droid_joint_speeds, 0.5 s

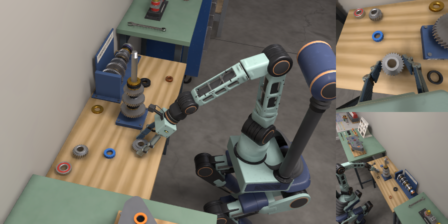R joints -34 0 -28 125 -13 20 18, 532 27 26, 58 -2 -81, -4 -100 0, 72. Torso joints 13. Base. Camera 639 1014 1136, -15 -72 -68, -99 12 9

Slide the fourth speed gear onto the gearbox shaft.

[0.00, -0.10, 0.02, -0.07, -0.05, 0.16, 0.03, 0.54, 0.000, 0.000, 0.000, 0.000]
